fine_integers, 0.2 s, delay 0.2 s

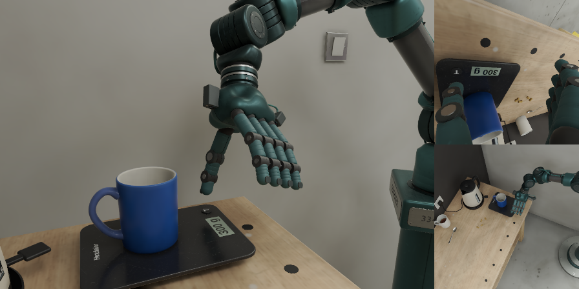R 595 -401 90, 44 17 -88, 35 87 34, 126, tips 0 -76 145, 35 74 147, 12 74 147, -12 74 147, -35 74 147. Camera 1022 -260 254, -90 -37 -24, -38 92 0
59453,-40056,9039,5985,26365,3753,12610,0,-7573,14460,3454,7364,14674,1151,7364,14674,-1151,7364,14674,-3454,7363,14674

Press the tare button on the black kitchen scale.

59916,-39993,8630,6079,26188,3885,12610,0,-7570,14461,3454,7360,14675,1152,7360,14675,-1151,7360,14675,-3455,7360,14675
